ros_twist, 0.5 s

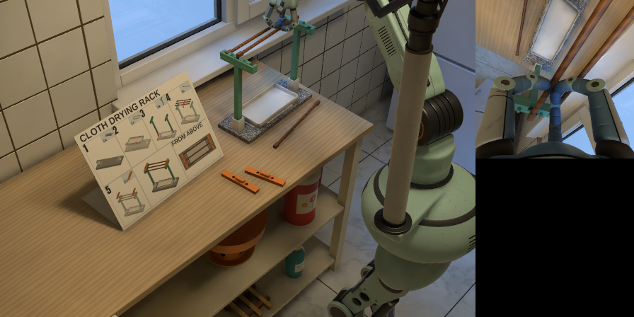R 611 -154 302, 10 4 -99, 99 3 10, 5, tips 0 -17 132, 6 4 132, -6 4 132. Base. Camera -475 1180 1289, 51 -54 -67, -72 -69 0

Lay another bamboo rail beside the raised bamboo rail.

twist: {linear: {x: -0.003, y: -0.002, z: -0.022}, angular: {x: 0.03, y: 0.00, z: 0.00}}
gripper: {position: 0.000}
thumb: {thumb_x: 0.000, thumb_y: 0.000, thumb_z: 0.000}
index: {index_x: 0.000, index_y: 0.000, index_z: 0.000}
middle: {middle_x: 0.000, middle_y: 0.000, middle_z: 0.000}
cmd_vel: {linear: {x: 0.000, y: 0.000}, angular: {z: 0.000}}
